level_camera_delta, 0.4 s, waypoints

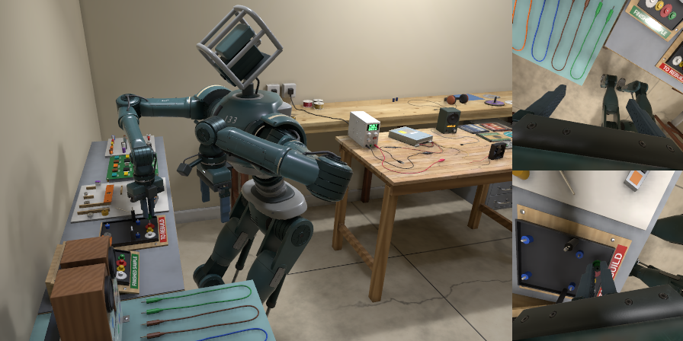R -361 702 1194, -1 100 0, 71 0 70, 11. L -105 523 923, 0 100 0, -49 0 87, 110. Base. Camera 755, 0 41 91, 100 0 0

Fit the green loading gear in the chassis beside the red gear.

R500503500500500500497 L500500500 B500500500
